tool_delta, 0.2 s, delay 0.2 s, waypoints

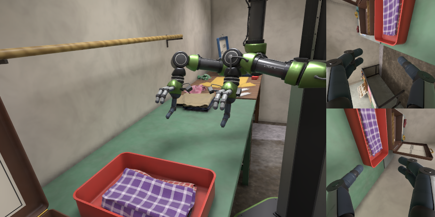R -21 278 794, -46 50 -73, -27 -87 -42, 80, tips 0 -49 146, 12 47 147, -12 48 146. L 182 278 666, -46 49 -74, 26 87 42, 79, tips 0 49 146, 12 -48 146, -12 -48 147. Base. Camera 521, -3 33 94, 100 10 0

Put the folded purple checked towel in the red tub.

R499500502500500500501t500501500i500500500m500500500 L501500502499500500501t500500500i500500500m500500500 B466501486
